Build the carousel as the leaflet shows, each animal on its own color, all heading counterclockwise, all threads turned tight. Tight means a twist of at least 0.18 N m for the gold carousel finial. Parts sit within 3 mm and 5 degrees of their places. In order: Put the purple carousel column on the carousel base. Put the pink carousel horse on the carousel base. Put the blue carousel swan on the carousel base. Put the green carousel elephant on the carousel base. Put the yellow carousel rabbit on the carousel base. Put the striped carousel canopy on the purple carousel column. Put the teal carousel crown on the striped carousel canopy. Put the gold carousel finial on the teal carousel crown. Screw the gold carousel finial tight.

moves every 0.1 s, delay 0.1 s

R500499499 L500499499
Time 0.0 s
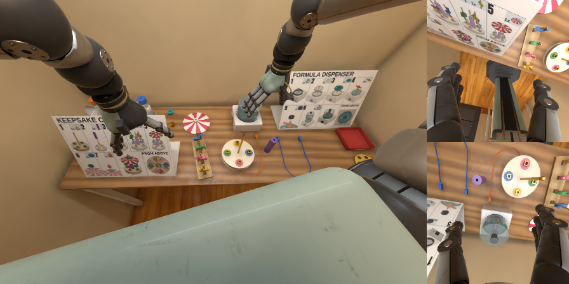C559 R552606353500600500404500474126t500425645i523574647m500574647r477574647e602500305 L450596309500600501596500527126t500576645i523426647m500426647r477426647e390503269

Li500498499r500498499
Li500490495r500490495
Li500483491r500483491
Li500478487r500478487
Li500484490r500484490
Li500489492r500489492
Li500493494r500493494
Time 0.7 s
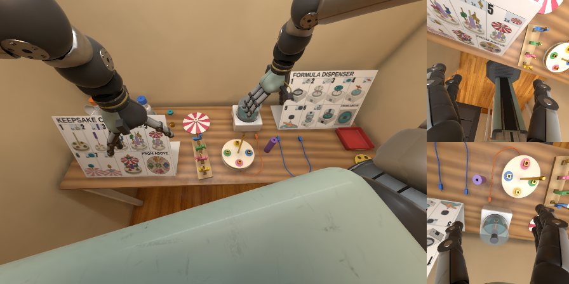C559 R552606353500600500404500474126t500425645i523574647m500574647r477574647e602500306 L450596309500600501596500527126t500576645i523404634m500426647r477404634e390503269

Li500494496r500494496
Li500496497r500496497
Lt500496500m500504500
Lt500493500m500507500
Lt500490500m500510500
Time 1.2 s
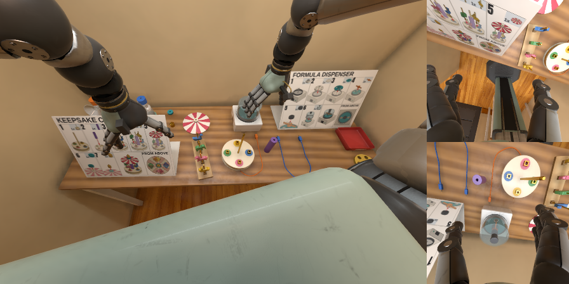C559 R552606353500600500404500474126t500425645i523574647m500574647r477574647e602500305 L450596309500600501596500527126t500574645i523397629m500428647r477397629e390503269

Lt500489500m500511500
Lt500490500m500511500
Lt500492500m500511500
Lt500494500m500511500
Lt500495500m500511500
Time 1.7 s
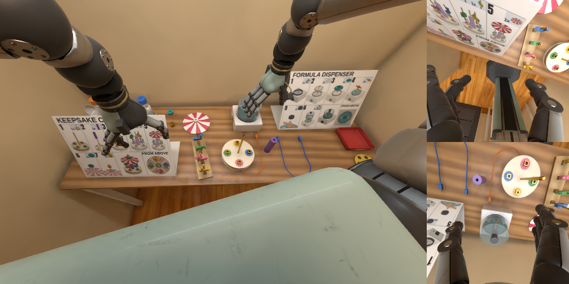C559 R552606353500600500404500474126t500425645i523574647m500574647r477574647e602500305 L450596309500600501596500527096t500559646i523397629m500446647r477397629e390503269

Lt500494499m500511500
Lt500493499m500511500
Lt500492499m500511500
Lt500491500m500511500
Lt500491500m500505500
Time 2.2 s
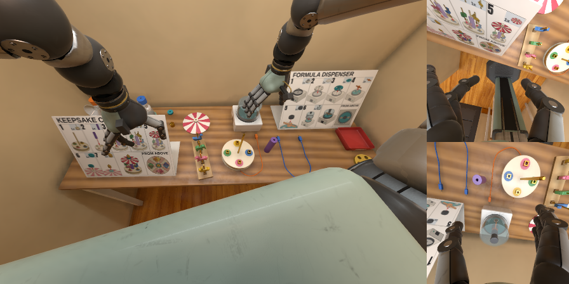C559 R552606353500600500404500474126t500425645i523574647m500574647r477574647e602500305 L450596309500600501596500527074t500552645i523397629m500460647r477397629e390503269

Lt500491500m500505500
Lt500491500
Lt500491500
Lt500500499
Lt500493499i500502502m500514497r500502502
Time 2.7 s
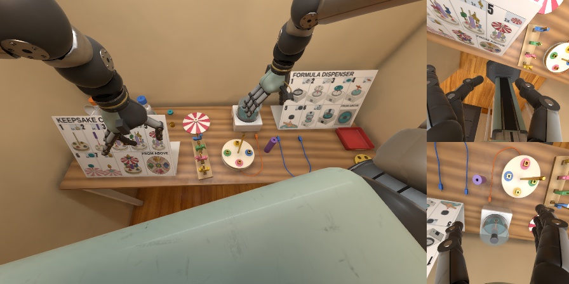C559 R552606353500600500404500474126t500425645i523574647m500574647r477574647e602500305 L450596309500600501596500527056t500540645i523397629m500466647r477397629e390503269

Lt500499500i500499500m500501500r500499500
Lt500495500
hold
Lt500497500
hold
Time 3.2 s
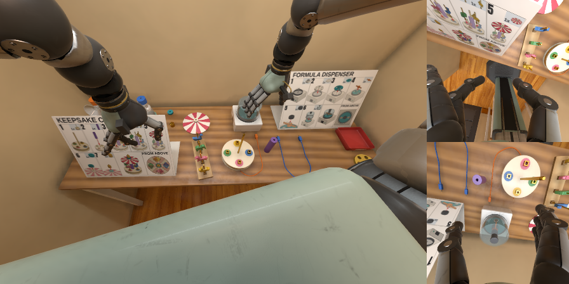C559 R552606353500600500404500474126t500425645i523574647m500574647r477574647e602500305 L450596309500600501596500527050t500536645i523398630m500468647r477398630e390503269

hold
hold
hold
L499499498
L499499497
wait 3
B498496496
B492487487
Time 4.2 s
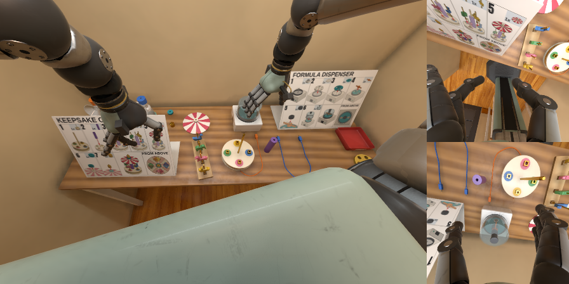C559 R552606353500600500404500474126t500425645i523574647m500574647r477574647e603500305 L450595309500600501596500527050t500535645i523398630m500468647r477398630e391503269

B484476474
B476465462
B471457453
B467452448
B466451446
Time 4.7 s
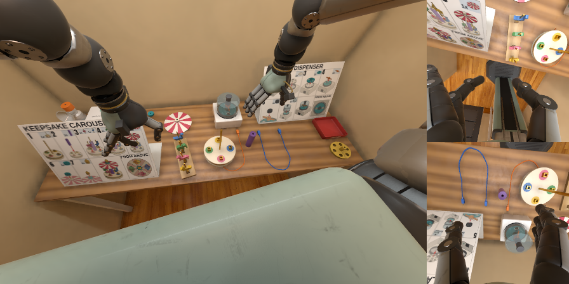C560 R553606353500600500404500474126t500425645i523574647m500574647r477574647e604500304 L451595308500600501596500527050t500535645i523398630m500468647r477398630e391502268

B467452448
B471457452
B476465461
R497499499 B483475472
B491486485
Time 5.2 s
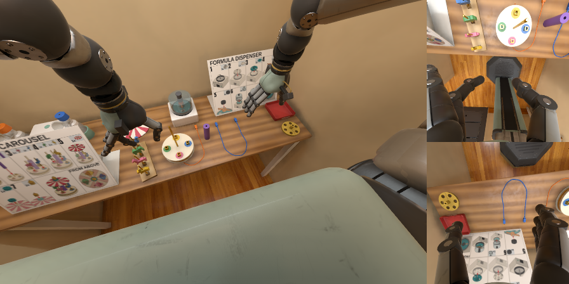C559 R551606353499600500404499474126t500425645i523574647m500574647r477574647e600500306 L449595309499600501596500527050t500535645i523398630m500468647r477398630e388503269

hold
hold
hold
hold
hold
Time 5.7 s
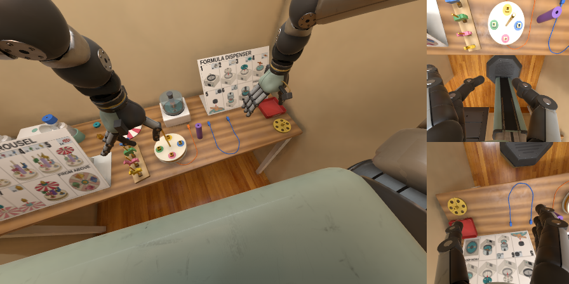C560 R552606353500600500404500474126t500425645i523574647m500574647r477574647e602500306 L450596309500600500596500527050t500535645i523398630m500468647r477398630e391503268

hold
hold
hold
hold
L500500500
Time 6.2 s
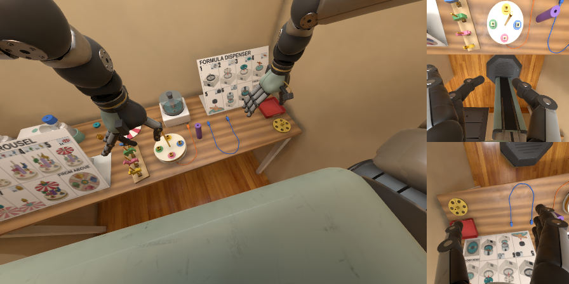C559 R552606353500600500404500474126t500425645i523574647m500574647r477574647e602500306 L450595309500600501596500527050t500535645i523398630m500468647r477398630e390503269

L507503507500501500500
L515508517500502500500
L523513529500503500500
L529517538500504500500
L533519543500504500500
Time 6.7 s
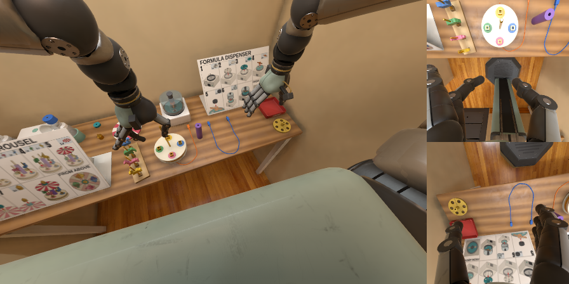C559 R552606353500600500404500474126t500425645i523574647m500574647r477574647e602500306 L457600319500600500597500524050t500535645i523398630m500468647r477398630e401505281

L534520544501504500500
L534519543501504500500e545513531
L533520542501504499500e546515528
L530524539501504499500
L526531535501503500500
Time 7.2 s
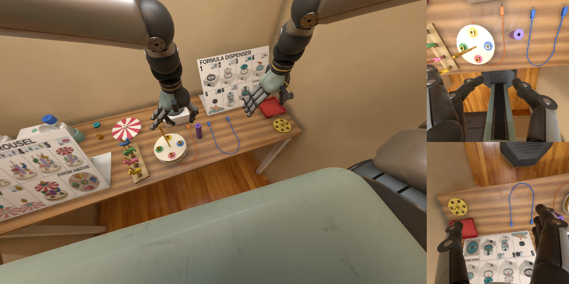C559 R552606353500600500404500474126t500425645i523574647m500574647r477574647e602500305 L474610340500600499599500517050t500535645i523398630m500468647r477398630e420511295

L520540527501502500500
L514545518501502499500
L508539511
L504527506
L502513502
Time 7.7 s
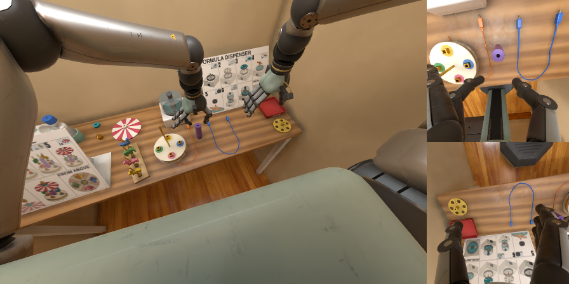C560 R551606353500600500404500474126t500425645i523574647m500574647r477574647e601500305 L484630353500600499599500512050t500535645i523398630m500468647r477398630e436526305

hold
L499499499501500500500
hold
L498501500
L496506506
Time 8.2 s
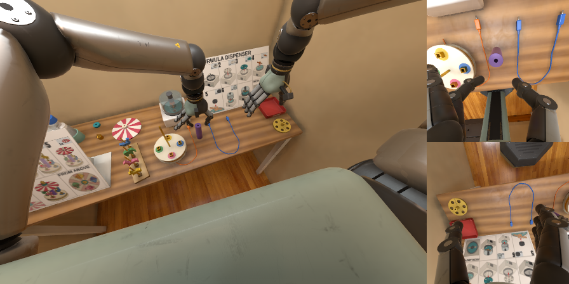C559 R551606353500600500404500474126t500425645i523574647m500574647r477574647e602500305 L485634355500600500599500512050t500535645i523398630m500468647r477398630e437529306

L494513513
L494521514
L495525511501501500500
L497521505e502523505
L498515500e501520504
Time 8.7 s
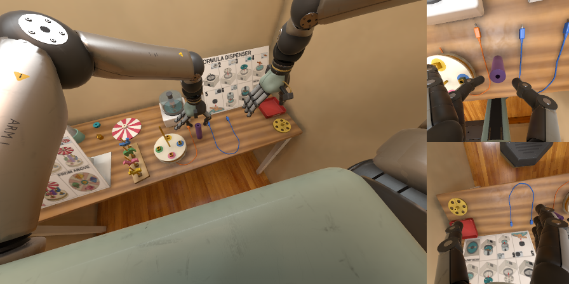C560 R551606353500600500404500474126t500425645i523574647m500574647r477574647e602500305 L483642360500600500599500512050t500535645i523398630m500468647r477398630e440535308

L499508498
hold
hold
hold
L499500499t500499500i500499499m500502500r500499499
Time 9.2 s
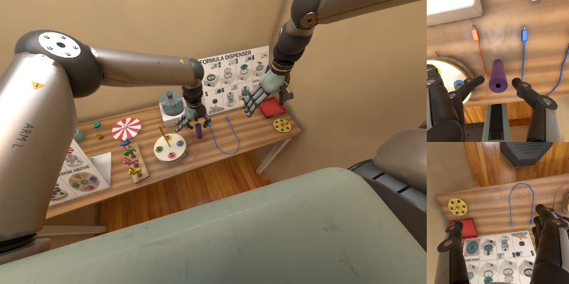C559 R551606353500600500404500474126t500425645i523574647m500574647r477574647e602500305 L483647361500600500599500511050t500535645i523398630m500468647r477398630e439540309

Lt500495500m500506500
L500500499t500492500m500509500
Lt500489500m500511500r500499499
Lt500488500m500512500
Lt500488500m500506500
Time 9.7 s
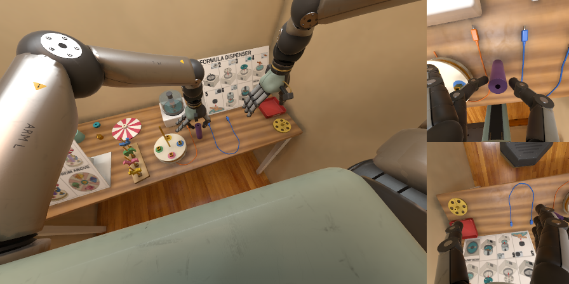C560 R551606353500600500404500474126t500425645i523574647m500574647r477574647e602500305 L483647361500600500599500511030t500526645i523399630m500478647r477399631e440540309

Lt500490500m500506500
Lt500499499i500499499m500506498
Lt500496497i500501501m500516494r500501501
Lt500491496i500505504m500523490r500504504
Lt500488495i500507506r500507506
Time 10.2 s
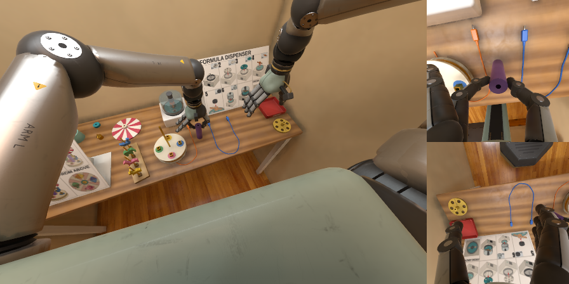C560 R551606353500600500404500474126t500425645i523574647m500574647r477574647e602500305 L483647361500600500599500511025t500524645i523399631m500481647r477400631e440540309

L499498499t500486495i500508506m500520492r500508506
L499492498i500506505m500519493r500506505
L499486498t500487496i500506504r500506504
L499484499i500506504r500506504
L499486499
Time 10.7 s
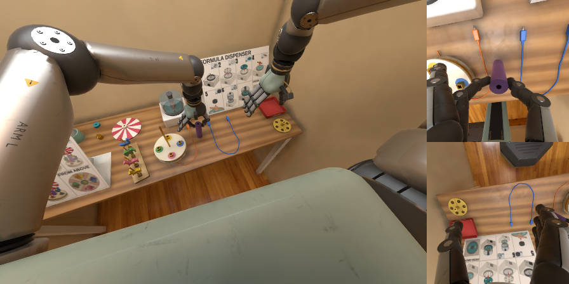C560 R551606353500600500404500474126t500425645i523574647m500574647r477574647e602500305 L483643361500600501599500511024t500523645i523410639m500481646r477410639e439537308

L499491499i500505503r500505503
hold
hold
L497487497i500503501r500503501
L494472494
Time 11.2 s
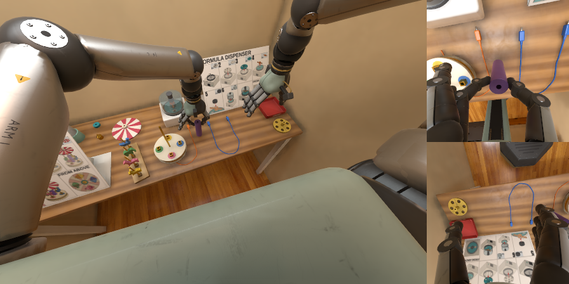C560 R551606353500600500404500474126t500425645i523574647m500574647r477574647e602500305 L482641361500600500599500511024t500523645i523415642m500481646r477415642e439536308

L490456491i500503501r500503501
L487447489i500504502r500504502
L483441486i500505502r500505502
L480442483499500500500
L474445479
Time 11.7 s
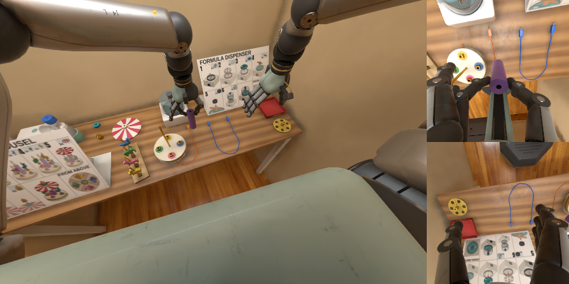C560 R551606353500600500404499474126t500425645i523574647m500574647r477574647e602500305 L476615356500600501599500512024t500523645i523421644m500481646r477421644e430521302

L471450476
L468453475499500500500
L468460474e476472471
L464473472e474474468
L463487470
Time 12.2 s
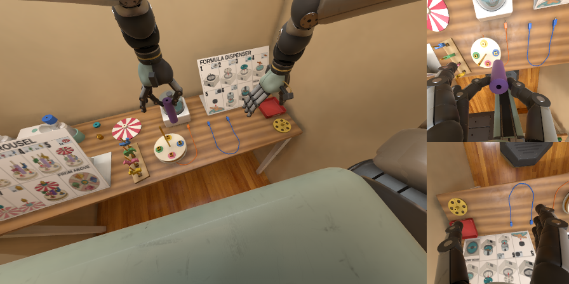C559 R552606353500600500404499474126t500425645i523574647m500574647r477574647e602500305 L460591344500600501599500512024t500523645i523422645m500481646r477422645e415504288

L468495474
L477498481499500500500
L488499490
L497500496
hold
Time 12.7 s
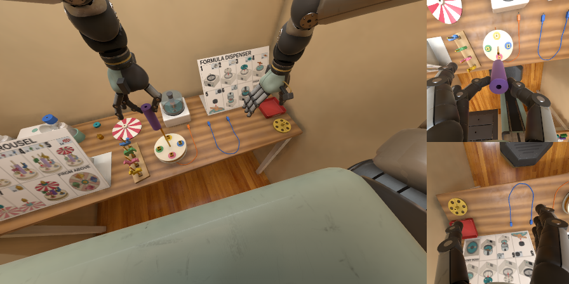C559 R552606353500600500404500474126t500425645i523574647m500574647r477574647e602500305 L448589334500600500599500511024t500523645i523422645m500481646r477422645e402500277

hold
L497502510
L495505519500500499500
L496511516
L498515508
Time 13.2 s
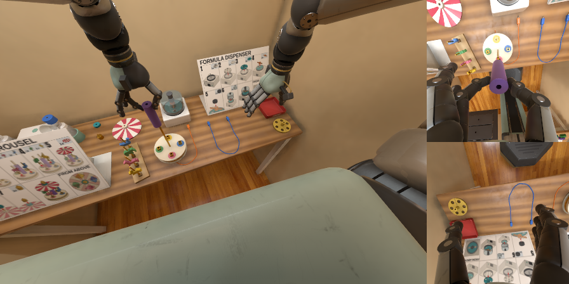C559 R552606353500600500404500474126t500425645i523574647m500574647r477574647e602500305 L447591339501600499599499512024t500523645i523422645m500481646r477422645e403501279

L499510502
hold
L500499498
hold
L499500499
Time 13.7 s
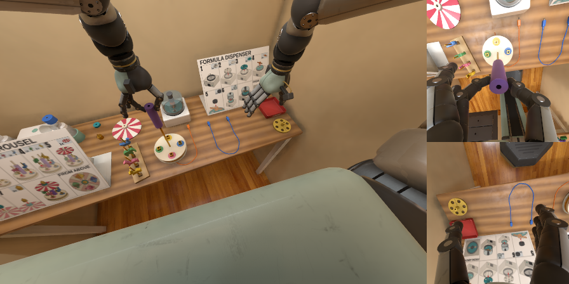C559 R552606353500600500404500474126t500425645i523574647m500574647r477574647e602500305 L447594341501600499599499512024t500523645i523422645m500481646r477422645e404503281

L499502499
L499503499
L500504498
L500504498
L500504498
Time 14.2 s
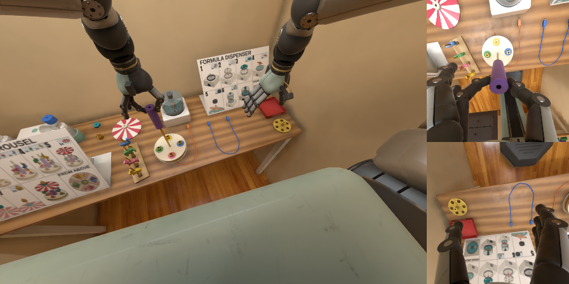C559 R552606353500600500404500474126t500425645i523574647m500574647r477574647e602500305 L447596341501600499599499512024t500523645i523422645m500481646r477422645e403504282

L499504499
L499504499501500500500
L499504498
hold
hold
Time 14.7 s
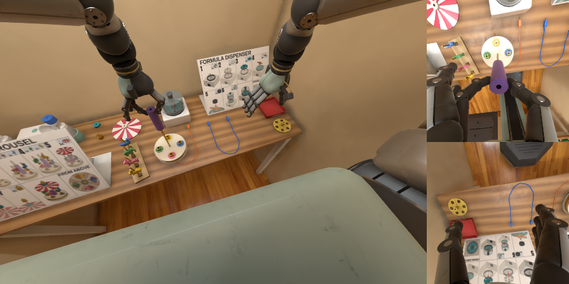C559 R552606353500600500404500474126t500425645i523574647m500574647r477574647e602500305 L447599341501600500599499511024t500523645i523422645m500481646r477422645e403505282

L500499499
hold
L500501499
L499510498
L499521498
L499530499
L500537499e500518513
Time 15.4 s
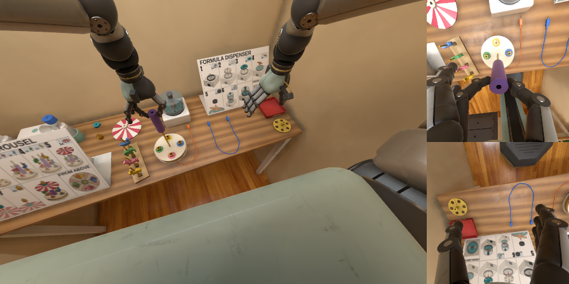C559 R552606353500600500404500474126t500425645i523574647m500574647r477574647e602500305 L447603341501600500599499512024t500523645i523422645m500481646r477422645e402508284

L500538498e501519513
L500539498e500521513
L500538498
L500537498
L500532499
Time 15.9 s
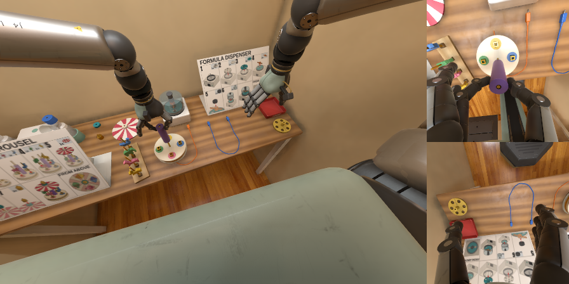C559 R552606353500600500404500474126t500425645i523574647m500574647r477574647e602500305 L447626341501600500599499511024t500523644i523422645m500481647r477422645e402521292

L500526499
L500516499
L500510499
hold
hold
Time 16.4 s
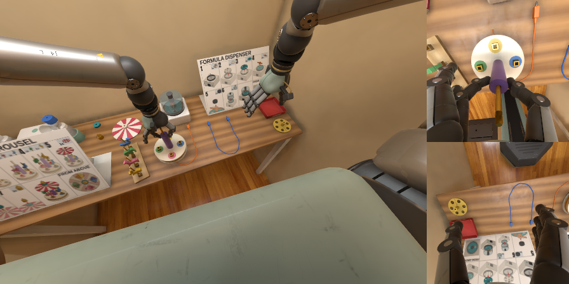C559 R552606353500600500404500474126t500425645i523574647m500574647r477574647e602500305 L447637341501600500599499512024t500523644i523422645m500481647r477422645e402526294

L500500499
hold
Lt500490497m500515495
Lt500497499m500505499
Lt500501500m500499500
hold
Lt500501500
Lt500501500m500500499
Lt500504500m500498500
Lt500508500i500492496m500492500r500492496
Lt500509500i500486492m500490500r500486493
Lt500506500i500486492m500493500r500486492
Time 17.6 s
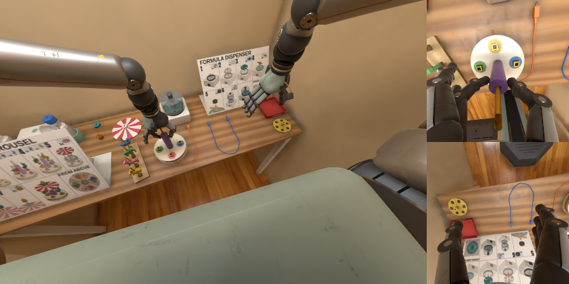C559 R552606353500600500404500474126t500425645i523574647m500574647r477574647e602500305 L447637341501600500599499512036t500528645i523419644m500475647r477419643e402526294

Lt500502500i500487492r500484490
Li500490493r500488491
L499498498i500492494r500490493
L499489498i500493495r500496496
L500479498i500495496r500496496
